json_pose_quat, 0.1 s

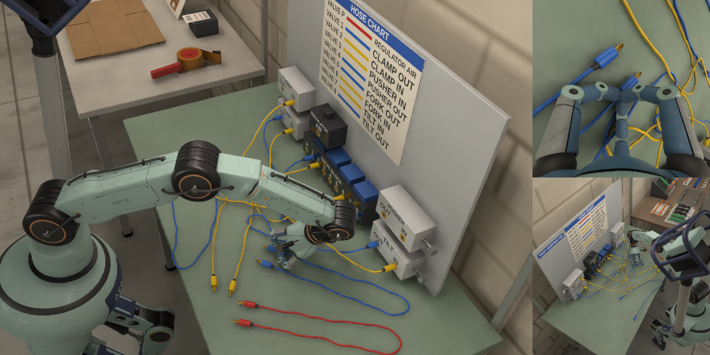R 490 35 11, -54 27 -79, 3 95 31, 1, tips 0 -9 132, 6 3 129, -8 6 133. Base. Camera 447 -811 1105, 1 72 -70, 100 -2 0
{"arm": {"position": [0.490, 0.035, 0.011], "rotation": [0.282, 0.031, -0.947, -0.152], "gripper": 0.001, "thumb": [0.000, -0.009, 0.132], "index": [0.006, 0.003, 0.129], "middle": [-0.008, 0.006, 0.133]}, "base": [0.000, 0.000, 0.000]}

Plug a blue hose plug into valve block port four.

{"arm": {"position": [0.490, 0.035, 0.019], "rotation": [0.325, 0.030, -0.929, -0.175], "gripper": 0.000, "thumb": [0.000, -0.004, 0.129], "index": [0.002, 0.001, 0.128], "middle": [0.000, 0.000, 0.127]}}
